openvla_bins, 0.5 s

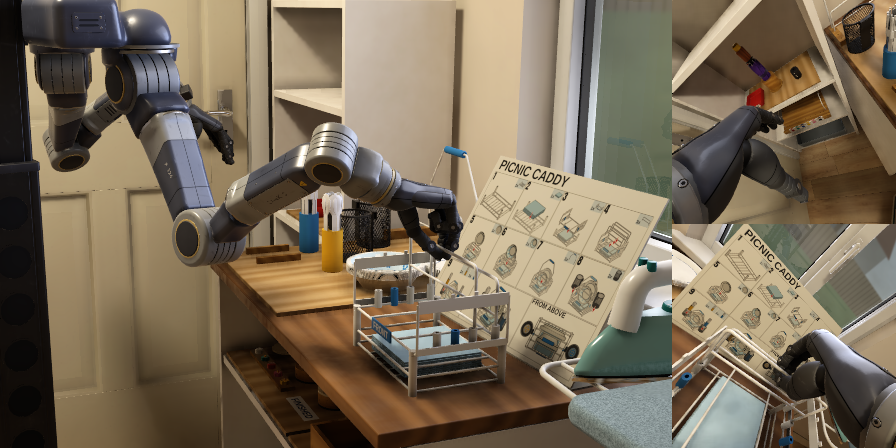R 156 41 1390, 34 90 27, 86 -42 30, 0, tips 16 43 123, 23 52 124, 6 49 124, -10 43 56, -22 41 51. L -297 -144 2147, -1 97 23, -83 12 -54, 96, tips 15 12 123, 21 -106 124, 4 -106 125, -13 -107 122, -28 -104 102. Base. Camera 530, 0 -97 -23

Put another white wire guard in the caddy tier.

128 132 129 128 128 128 0 128 128 128 128 128 128 128 128 128 128 128 128 128 128 128 128 128 128 128 128 128 255 128 128 128 128 128 128 128 128 128 128 128 128 128 128 128 128 128 128
